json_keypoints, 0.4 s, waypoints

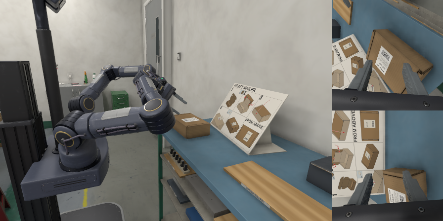R 521 -141 186, 77 -20 -60, -62 1 -79, 50. L 531 83 186, 27 -66 -70, -25 65 -72, 50. Base. Camera 159 -932 406, 33 91 -26, 94 -34 0
{"right": {"points": [428.8, -116.2, 258.3, 542.8, -141.0, 213.5, 499.6, -140.4, 158.2]}, "left": {"points": [498.8, 162.4, 269.3, 521.8, 105.5, 160.4, 539.6, 59.7, 210.8]}, "base": [0.0, 0.0, 0.000]}

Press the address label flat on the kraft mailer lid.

{"right": {"points": [425.5, -121.5, 263.7, 538.9, -147.1, 217.7, 495.2, -145.7, 162.8]}, "left": {"points": [494.6, 167.7, 273.7, 517.0, 110.5, 164.7, 534.8, 64.7, 215.2]}}
